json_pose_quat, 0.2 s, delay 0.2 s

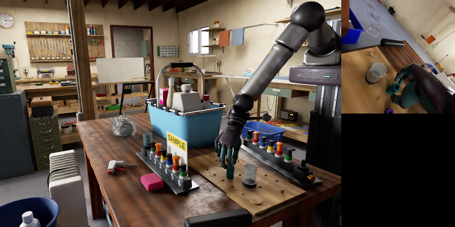R 629 59 63, 0 0 -100, 93 36 0, 33, tips 15 23 124, 24 71 125, 6 71 125, -10 40 66, -22 39 60. Base. Camera 1165 652 435, -44 -87 -22, -89 45 -3
{"arm": {"position": [0.629, 0.059, 0.063], "rotation": [0.000, 0.565, 0.825, -0.002], "gripper": 0.033, "thumb": [0.015, 0.023, 0.124], "index": [0.024, 0.071, 0.125], "middle": [0.006, 0.071, 0.125], "ring": [-0.010, 0.040, 0.066], "little": [-0.022, 0.039, 0.060]}, "base": [0.000, 0.000, 0.000]}

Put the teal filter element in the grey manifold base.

{"arm": {"position": [0.629, 0.059, 0.056], "rotation": [0.001, 0.565, 0.825, -0.001], "gripper": 0.032, "index": [0.024, 0.071, 0.126], "little": [-0.021, 0.039, 0.060]}}
